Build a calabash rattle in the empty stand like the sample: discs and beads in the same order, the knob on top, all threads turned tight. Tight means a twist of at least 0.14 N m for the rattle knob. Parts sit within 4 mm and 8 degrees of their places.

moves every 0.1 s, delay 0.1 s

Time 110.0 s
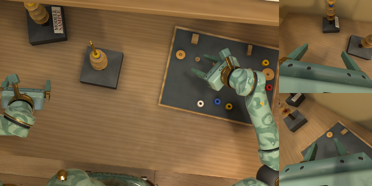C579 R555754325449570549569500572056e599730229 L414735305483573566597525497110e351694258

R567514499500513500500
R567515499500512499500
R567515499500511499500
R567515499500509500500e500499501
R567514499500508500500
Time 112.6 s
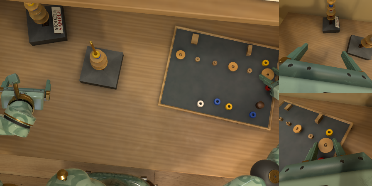C579 R622782325467571562588500547047e597737233 L414735305483573566597525497110e351694258

R496472499
R482462500500499500500
R466459500500497500500
R450463500500494500500
R439468500500492500500
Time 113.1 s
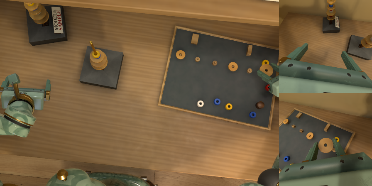C579 R612766325466571562588500548047e600732226 L414735305483573566597525497110e351694258

R434472501500490501500
R433472501500488501500
R434473500500487501500
R434472500500486501500
R433472500500486501500e493492520
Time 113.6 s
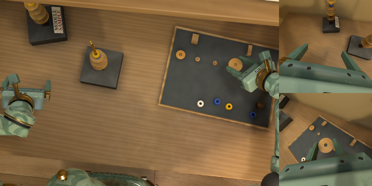C579 R578751326455571554577500564047e601728224 L414735305483573566597525497110e351694258

R434472500500485500500e491490523
R434472500500485500500e488490527
R435473500500485501500e485491530
R435472500500485501500e482489532
R435472500501486500500
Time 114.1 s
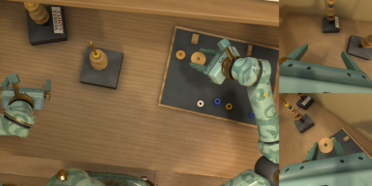C579 R543737326442571540557500582047e595724237 L414735305483573566597525497110e351694258

R435472500501487500500
R435471500500488501500
R436471500500489501500
R436472500500490500500
R436473500501492500500
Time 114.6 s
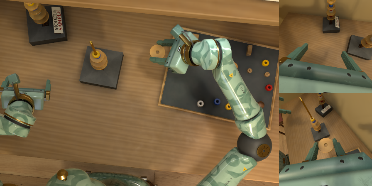C579 R509722326434571526537500593047e581716255 L414735305483573566597525497110e351694258

R436473500501494501500
R440473500
R446476500500499500500
R461483500
R476489500
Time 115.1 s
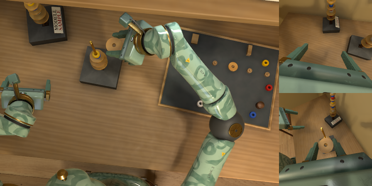C579 R478709327433571520529500596047e560706268 L414735305483573566597525497110e351694258

R490494500
hold
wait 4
R500500499
hold
hold
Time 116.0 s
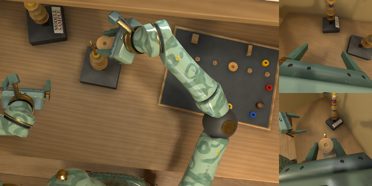C579 R474707327433571521529500596047e555703270 L414735305483573566597525497110e351694258

hold
R492500502
R483500504
R478501506
R478502506
R484504505
